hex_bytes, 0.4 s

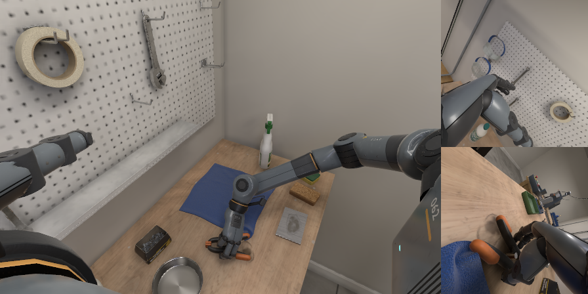R 4 754 460, -42 91 3, -5 1 -100, 59, tips 17 8 124, 27 83 124, 6 82 125, -13 40 67. L -171 113 132, -26 25 93, 94 -13 30, 96, tips 17 13 122, 29 -106 124, 6 -107 125, -18 -107 121. Camera 1655, -1 59 81, 100 2 0

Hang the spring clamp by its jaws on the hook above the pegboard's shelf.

8008008008008008007158008008007FF7E38078007B18018008008007FE7FD7FE800800800000800800800800800800800800800800800800
